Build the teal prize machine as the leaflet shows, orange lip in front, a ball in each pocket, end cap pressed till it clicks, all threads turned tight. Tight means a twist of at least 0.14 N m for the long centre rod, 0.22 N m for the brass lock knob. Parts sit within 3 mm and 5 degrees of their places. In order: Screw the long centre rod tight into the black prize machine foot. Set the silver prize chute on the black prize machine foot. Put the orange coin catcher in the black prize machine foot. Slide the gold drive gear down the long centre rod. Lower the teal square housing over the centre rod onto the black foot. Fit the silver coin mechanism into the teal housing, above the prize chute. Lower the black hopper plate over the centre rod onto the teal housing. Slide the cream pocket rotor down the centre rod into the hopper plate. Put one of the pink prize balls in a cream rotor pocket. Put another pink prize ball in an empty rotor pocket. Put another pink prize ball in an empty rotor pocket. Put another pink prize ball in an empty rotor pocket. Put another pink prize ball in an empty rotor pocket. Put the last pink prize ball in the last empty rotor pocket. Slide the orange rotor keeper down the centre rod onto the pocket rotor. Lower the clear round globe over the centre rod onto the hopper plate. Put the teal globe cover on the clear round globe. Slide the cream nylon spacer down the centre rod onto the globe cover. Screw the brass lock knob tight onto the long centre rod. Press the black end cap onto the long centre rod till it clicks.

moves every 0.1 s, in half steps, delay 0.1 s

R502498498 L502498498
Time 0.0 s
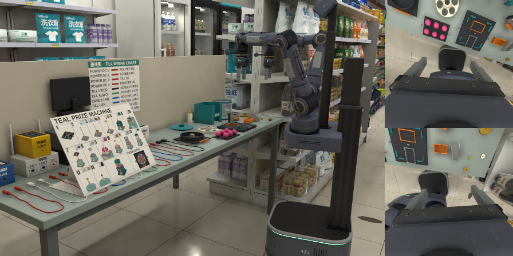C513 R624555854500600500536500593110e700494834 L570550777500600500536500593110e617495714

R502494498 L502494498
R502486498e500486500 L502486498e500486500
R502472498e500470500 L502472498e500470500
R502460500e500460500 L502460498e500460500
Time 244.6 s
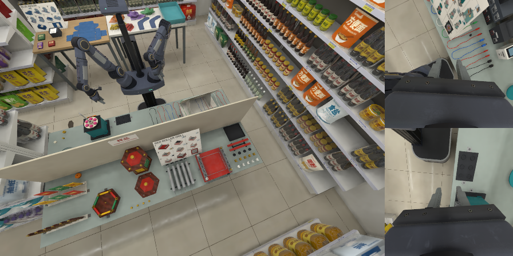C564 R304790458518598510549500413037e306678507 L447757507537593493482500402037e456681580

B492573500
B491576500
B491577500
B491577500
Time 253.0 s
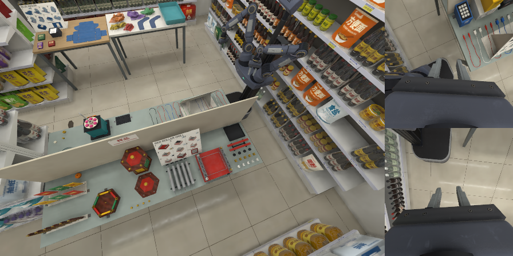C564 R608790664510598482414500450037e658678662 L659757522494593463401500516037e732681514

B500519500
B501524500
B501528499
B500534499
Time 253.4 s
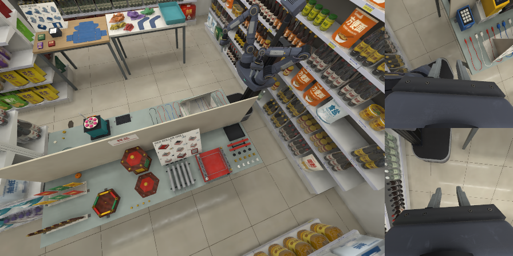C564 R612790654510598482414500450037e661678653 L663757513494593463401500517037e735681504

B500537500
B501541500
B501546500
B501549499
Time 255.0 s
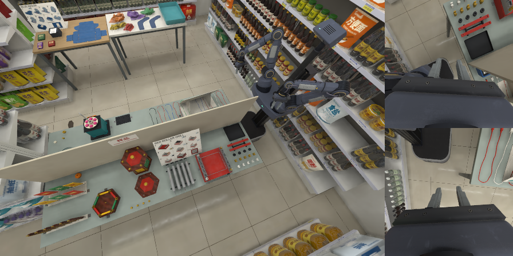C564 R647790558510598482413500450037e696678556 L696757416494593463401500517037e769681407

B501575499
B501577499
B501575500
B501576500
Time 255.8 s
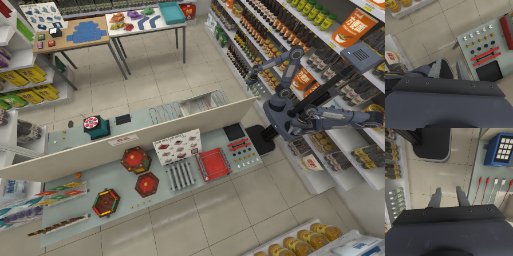C564 R668790497510598482413500451037e717678496 L717757355493593463402500518037e790681346

B501568500
B501565499
B501563499
B501560499
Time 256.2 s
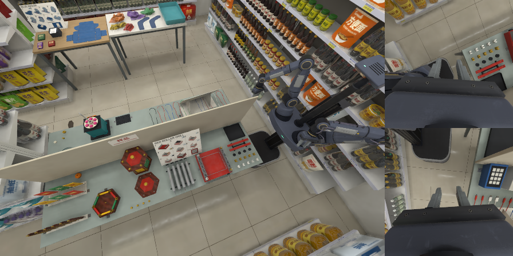C564 R677790471510598482413500451037e726678469 L726757328493593463402500518037e799681319

B501555500
B500553500
B500550500
B501546499
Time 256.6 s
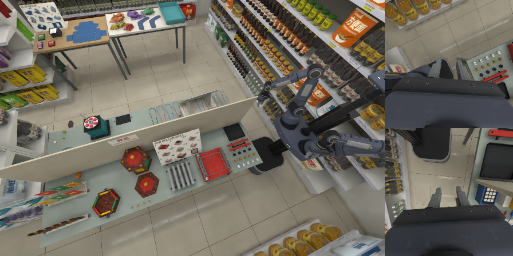C564 R685790449510598482413500451037e734678447 L734757306493593463402500518037e806681298

B501542499
B500538500
B500533500
B501529500
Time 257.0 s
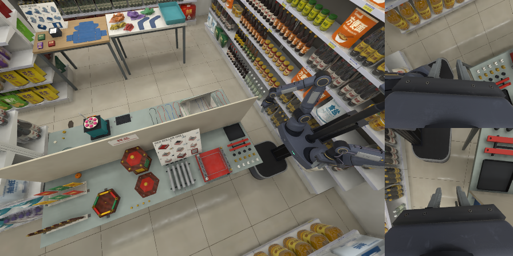C564 R690790433510598482413500451037e740678431 L739757291493593463402500518037e811681282

B501524500
B500520500
B500515499
B500510500
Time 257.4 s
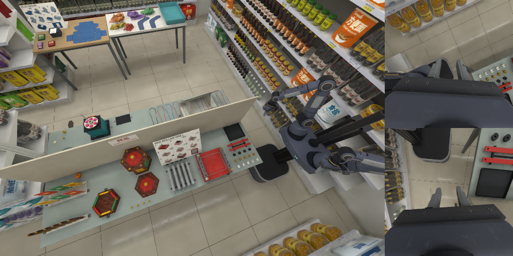C564 R693790425510598482413500451037e742678423 L742757282493593463402500518037e814681273

B500505500
B500502498
B500504494
B500509488
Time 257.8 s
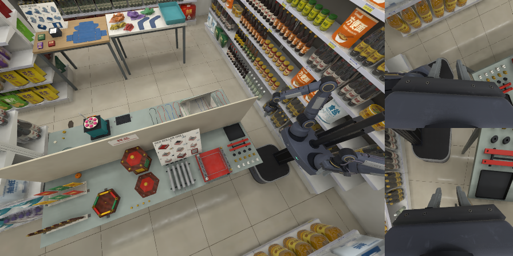C564 R694790424510598482412500452037e743678422 L742757281493593463402500519037e814681271

B500514480
B501518473
B501523467
B501527461
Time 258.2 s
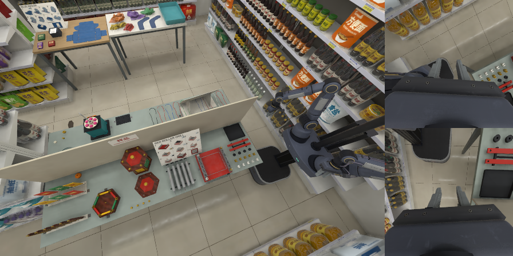C564 R702790424508598481409500459037e751678417 L739757278490593464404500526037e810681262

B502531455
B503536448
B503539443
B503543437
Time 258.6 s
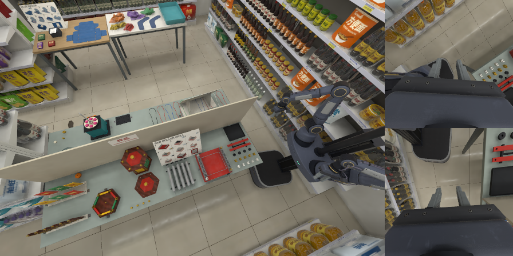C564 R718790422505598480404500473037e765678407 L731757271485593466409500541037e799681245

B503545435
B503549429
B504551426
B504553423
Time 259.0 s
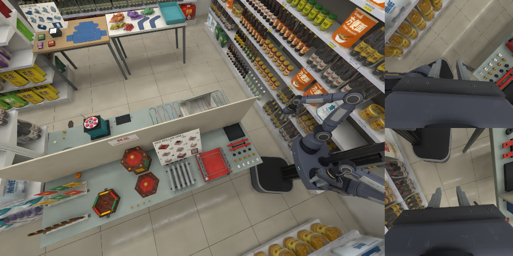C564 R738790414501598479400500493037e782678391 L721757264478593470419500559037e782681225

B505556419
B505556418
B505558415
B505559414
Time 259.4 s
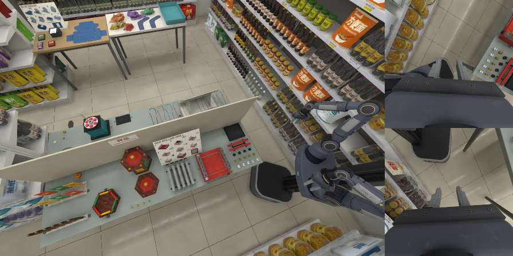C564 R760790400496598480402500518037e796678367 L706757260471593476436500577037e756681206

B506560413
B506557417
B505558415
B505556418
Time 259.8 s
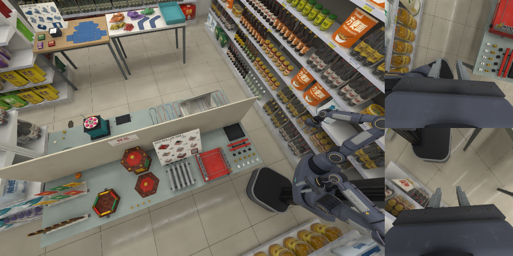C564 R778790381491598482410500543037e805678339 L690757258466593484458500591037e724681194

B505556419
B504553423
B504553423
B504551426
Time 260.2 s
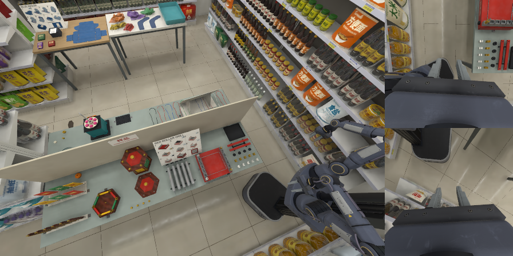C564 R790790359487598484422500563037e806678312 L676757261463593493481500598037e694681191

B504546432
B503544435
B503541440
B502537447
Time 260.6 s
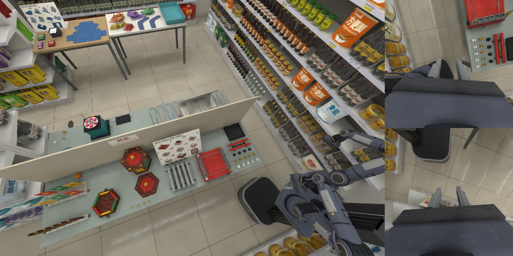C564 R796790340484598487436500577037e803678291 L664757266462593500500500600037e668681193

B502533452
B502529458
B501525464
B501520471
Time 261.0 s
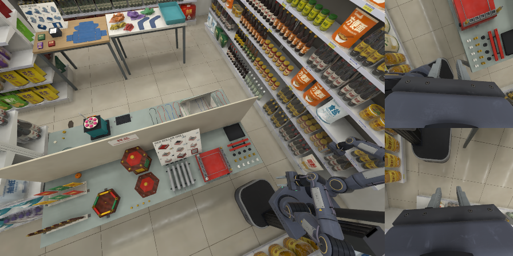C564 R797790326482598489447500584037e798678277 L657757270463593505513500599037e652681198

B501516477
B500511484
B500506491
hold
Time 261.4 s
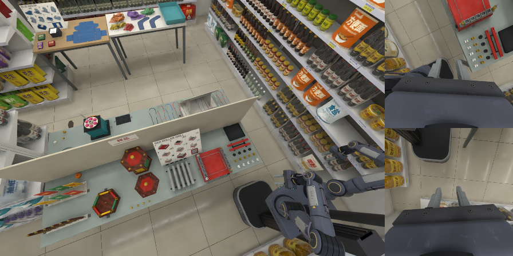C564 R797790321482598490451500587037e795678272 L655757272463593507518500598037e646681200

B500503500
B501506500
B502510500
B502513501
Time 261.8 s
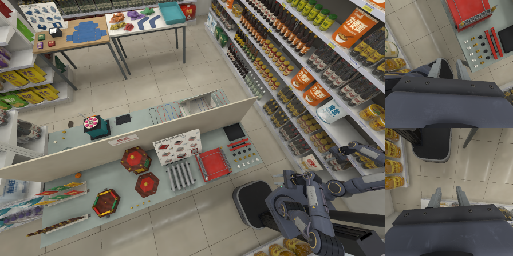C564 R796790320482598490451500587037e793678271 L653757272463593507518500598037e643681200

B503517501
B504521500
B504525500
B504527500
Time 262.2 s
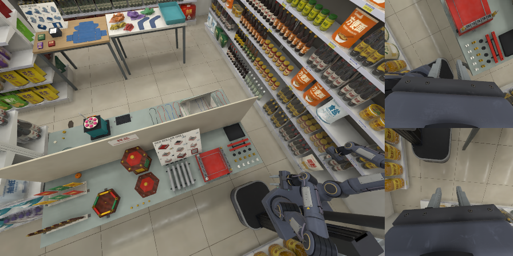C564 R786790319482598490451500587037e784678270 L644757270463593507518500598037e634681198

B505531500
B506534500
B507538500
B507542500
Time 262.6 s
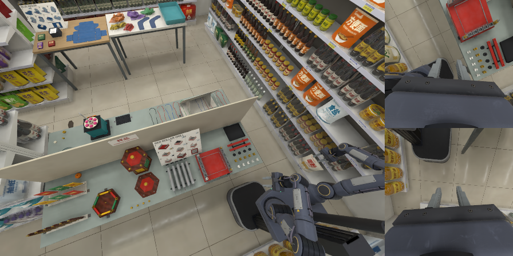C564 R772790317482598490451500587037e770678267 L629757268463593507518500598037e620681196

B507543500
B508546500
B509550500
B509553500
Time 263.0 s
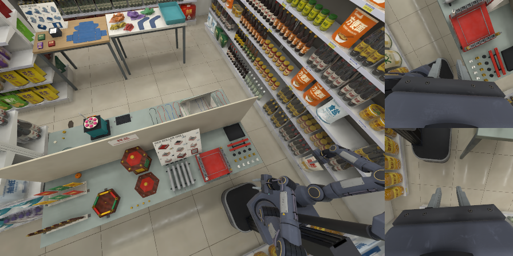C564 R752790313482598490451500587037e750678264 L609757264463593507518500598037e600681192

B510556500
B510557500
B510560500
B510562501
